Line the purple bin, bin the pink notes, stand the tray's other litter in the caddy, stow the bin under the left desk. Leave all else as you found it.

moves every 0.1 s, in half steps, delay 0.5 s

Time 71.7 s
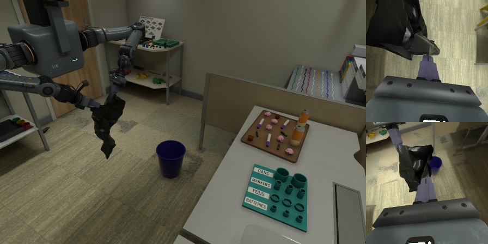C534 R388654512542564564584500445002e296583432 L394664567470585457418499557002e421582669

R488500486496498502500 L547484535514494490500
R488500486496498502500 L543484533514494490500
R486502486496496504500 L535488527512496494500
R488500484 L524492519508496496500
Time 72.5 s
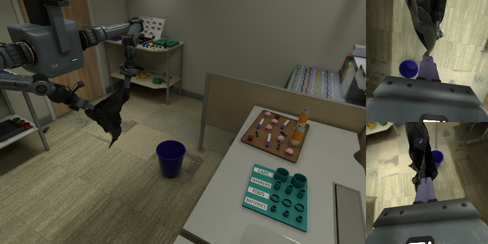C534 R382654506537569563586500450002e291582432 L414657582485595474413500549002e417576672

hold
hold
hold
hold
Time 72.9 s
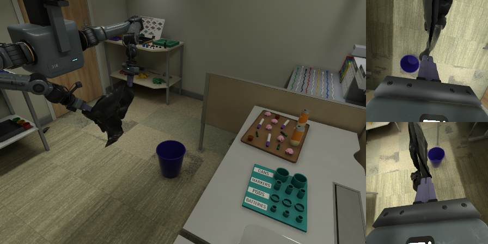C534 R379654503534570562588500452002e288582432 L417656584487597477413500549002e417574672

hold
hold
hold
hold
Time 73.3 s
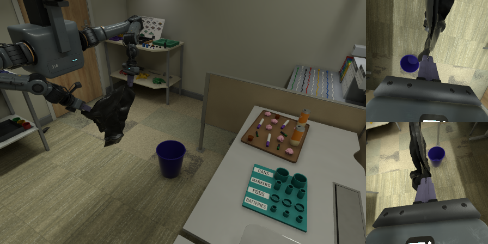C534 R379654503534571562588500452002e288582432 L417656584487597477413500549002e417574672

hold
hold
hold
hold
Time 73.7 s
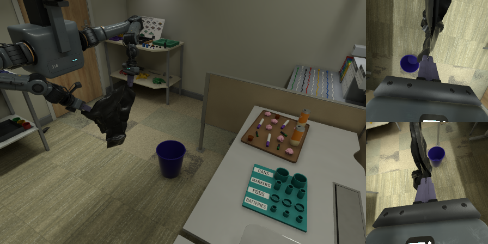C534 R379654503534571562588500452002e288582432 L417656584487597477413500549002e417574672

hold
hold
hold
hold
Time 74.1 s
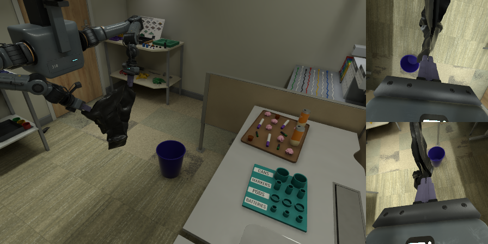C534 R379654503534571562588500452002e288582432 L417656584487597477413500549002e417574672

hold
hold
hold
hold
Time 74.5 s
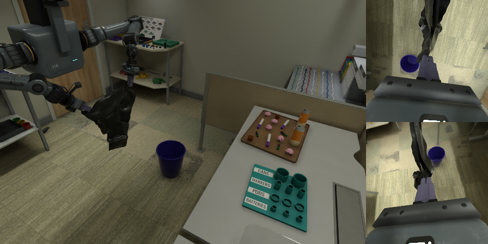C534 R379654503534571562588500452002e288582432 L417656584487597477413500549002e417574672

hold
hold
hold
hold
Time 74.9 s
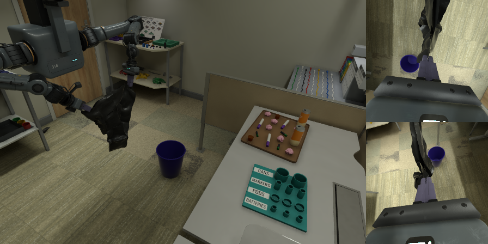C534 R379654503534571562588500452002e288582432 L417656584487597477413500549002e417574672

hold
hold
hold
hold
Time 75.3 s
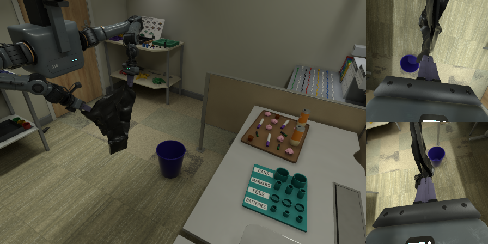C534 R379654503534571562588500452002e288582432 L417656584487597477413500549002e417574672

hold
hold
hold
hold
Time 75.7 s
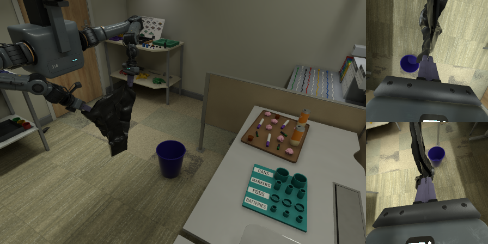C534 R379654503534571562588500452002e288582432 L417656584487597477413500549002e417574672

hold
hold
hold
hold
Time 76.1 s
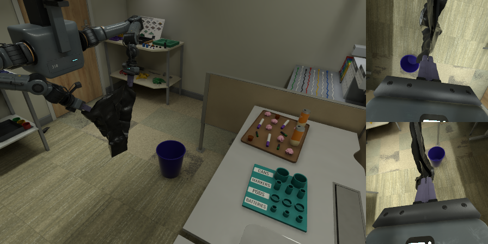C534 R379654503534571562588500452002e288582432 L417656584487597477413500549002e417574672

hold
hold
hold
hold
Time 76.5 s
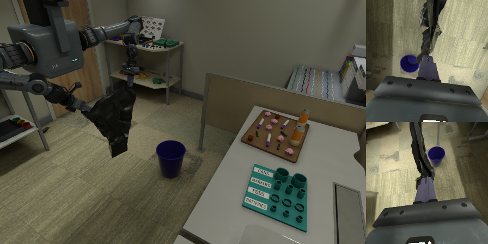C534 R379654503534571562588500452002e288582432 L417656584487597477413500549002e417574672

hold
hold
hold
hold
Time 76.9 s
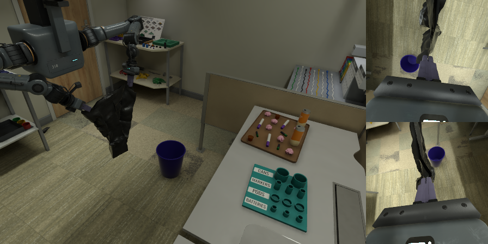C534 R379654503534571562588500452002e288582432 L417656584487597477413500549002e417574672

hold
hold
hold
hold
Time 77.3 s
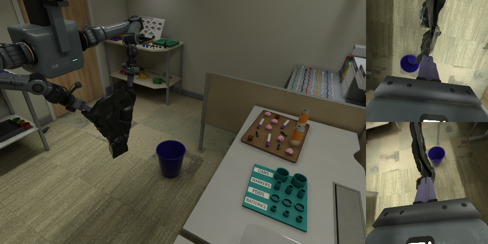C534 R379654503534571562588500452002e288582432 L417656584487597477413500549002e417574672

hold
hold
hold
hold
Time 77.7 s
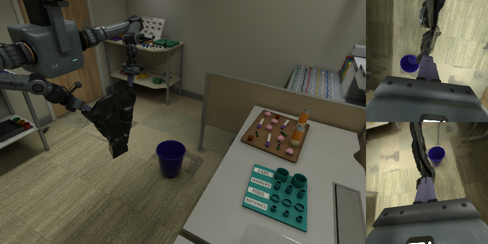C534 R379654503534571562588500452002e288582432 L417656584487597477413500549002e417574672

R504500510 L496500492
R508500518 L490500484
R512500520 L490500480
R512500520 L489500478
R510500520e526490503 L490500480
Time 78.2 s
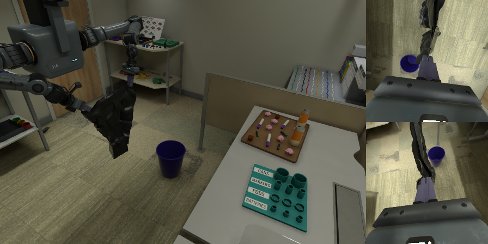C534 R379654503534571562588500452002e288582432 L417656584487597477413500549002e417574672

R510498520 L490500480
R511498522 L490498480
R508502520 L490500480
R506500512 L492500488
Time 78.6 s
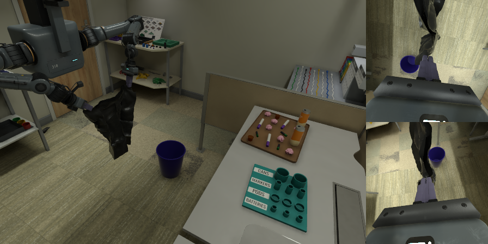C534 R381654507534571562588500452002e293581432 L415656581487597477413500549002e419573668

hold
hold
hold
hold
